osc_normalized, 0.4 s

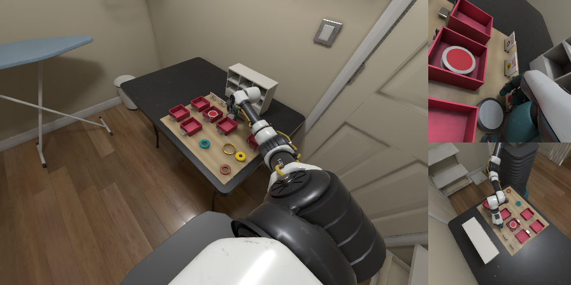R 528 -598 778, 0 0 -100, 96 -28 0, 48, tips 15 3 125, 15 90 126, 6 43 74, -10 40 66, -22 39 59. Base. Head -40 49. Camera 87 -56 1387, 44 -42 -79, -64 -77 5

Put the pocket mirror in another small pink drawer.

[-0.003, 0.001, -0.084, 0.000, 0.000, 0.000, -0.01, 0.000, 0.000, 0.000, 0.000, 0.000, 0.000, 0.000, 0.000, 0.000, 0.000, 0.000, 0.000, 0.000, 0.000, 0.000, 0.000, 0.000, 0.000, 0.000, 0.000]
